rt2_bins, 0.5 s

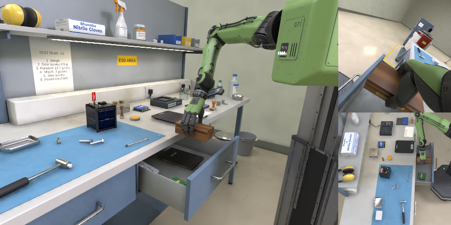R 301 -255 235, -2 4 -100, 70 72 2, 64, tips 15 9 125, 21 88 126, 4 88 125, -12 88 122. Camera 559 543 532, -17 -95 -26, -99 17 4

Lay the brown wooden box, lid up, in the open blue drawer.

0 127 127 93 128 128 128 126 128 128 128 128 128 128 128 128 128 128 128 128
